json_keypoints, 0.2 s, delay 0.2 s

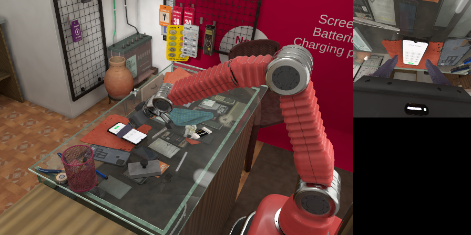R 724 2 39, 64 -6 -76, 10 100 1, 96. Camera 124 761 772, 37 -73 -58, -88 -48 4
{"arm": {"points": [646.5, 8.5, 130.5, 717.8, -56.0, 38.3, 729.3, 59.4, 39.3]}}

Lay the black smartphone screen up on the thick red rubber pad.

{"arm": {"points": [661.7, 6.8, 109.1, 734.2, -53.6, 17.4, 744.9, 53.8, 18.6]}}
